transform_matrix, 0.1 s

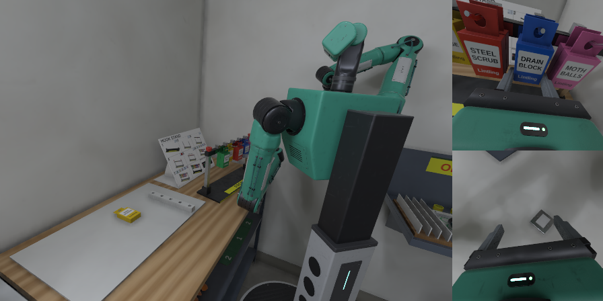R 362 -287 551, 25 -78 -58, 25 63 -74, 110. L 563 132 179, 73 64 -24, 66 -75 1, 55. Base. Camera -608 605 608, 91 -27 -31, -25 -96 9
right matrix: -0.934 0.253 0.252 0.362 -0.040 0.628 -0.777 -0.287 -0.355 -0.736 -0.576 0.551; gripper: 0.110
left matrix: 0.170 0.661 0.731 0.563 0.168 -0.750 0.640 0.132 0.971 0.014 -0.239 0.179; gripper: 0.055
base: 0.000 0.000 0.000

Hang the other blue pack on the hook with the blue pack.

right matrix: -0.933 0.254 0.253 0.362 -0.040 0.627 -0.778 -0.287 -0.356 -0.737 -0.575 0.551
left matrix: 0.170 0.661 0.731 0.564 0.168 -0.750 0.639 0.131 0.971 0.014 -0.238 0.179; gripper: 0.053
